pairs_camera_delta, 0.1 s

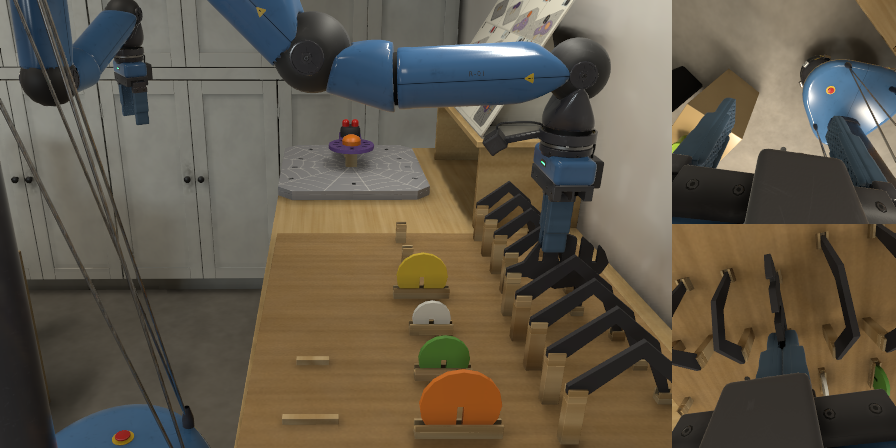R 287 22 862, 0 92 39, 1 39 -92, 5. L -466 -254 1507, -1 92 39, 55 33 -77, 94. Base. Camera 470, 1 -92 -38

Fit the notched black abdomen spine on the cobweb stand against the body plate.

R: position x=-1 y=+0 z=-1 rotation rx=-0.2 ry=-0.1 rz=+0.0 grip=-5 | L: position x=+0 y=+0 z=+0 | base forward=+0 left=+0 turn_left=+0.0
